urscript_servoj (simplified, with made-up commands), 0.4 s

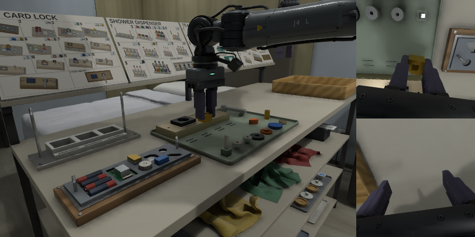R joints 76 60 -99 102 -71 -11 131, 428 -345 221, 0 0 -100, 0 100 0, 94. L joints -13 -3 12 106 3 -93 -23, 349 315 99, 0 0 -100, 14 99 0, 27. Torso joints 615. Base. Camera -42 778 271, 70 -65 -29, -69 -73 -3
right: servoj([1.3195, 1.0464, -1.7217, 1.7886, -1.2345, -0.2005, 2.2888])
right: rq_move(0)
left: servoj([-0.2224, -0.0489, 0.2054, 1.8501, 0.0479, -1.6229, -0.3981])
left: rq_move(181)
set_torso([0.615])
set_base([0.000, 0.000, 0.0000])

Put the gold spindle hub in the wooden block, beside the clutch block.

left: servoj([-0.0918, -0.0445, 0.4773, 1.7341, 0.0130, -1.6330, -0.5485])
left: rq_move(207)
